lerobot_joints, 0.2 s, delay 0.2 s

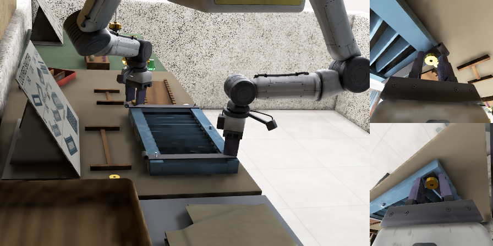R joints -24 26 -66 119 -13 -86 22, 20 -67 865, 1 0 -100, -73 68 -1, 33. L joints 42 8 -77 66 44 -76 -9, 477 -1 869, 0 0 -100, 93 38 0, 33. Torso joints 558. Base. Camera -943 766 1412, 77 -53 -36, -54 -84 9
{"right_j1.pos": -23.8, "right_j2.pos": 25.8, "right_j3.pos": -66.5, "right_j4.pos": 118.5, "right_j5.pos": -12.7, "right_j6.pos": -85.9, "right_j7.pos": 22.4, "right_grip.pos": 35, "left_j1.pos": 42.2, "left_j2.pos": 7.7, "left_j3.pos": -76.8, "left_j4.pos": 66.4, "left_j5.pos": 44.2, "left_j6.pos": -75.8, "left_j7.pos": -8.9, "left_grip.pos": 35, "t1.pos": 558.1, "forward.pos": 0.0, "left.pos": 0.0, "turn_left.pos": 0.0}

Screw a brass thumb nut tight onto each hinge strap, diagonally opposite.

{"right_j1.pos": -8.7, "right_j2.pos": 29.2, "right_j3.pos": -83.7, "right_j4.pos": 118.7, "right_j5.pos": -5.5, "right_j6.pos": -88.6, "right_j7.pos": -16.5, "right_grip.pos": 35, "left_j1.pos": 36.5, "left_j2.pos": 5.8, "left_j3.pos": -66.1, "left_j4.pos": 66.5, "left_j5.pos": 35.7, "left_j6.pos": -80.4, "left_j7.pos": 39.7, "left_grip.pos": 35, "t1.pos": 557.0, "forward.pos": 0.2, "left.pos": 0.0, "turn_left.pos": 0.0}
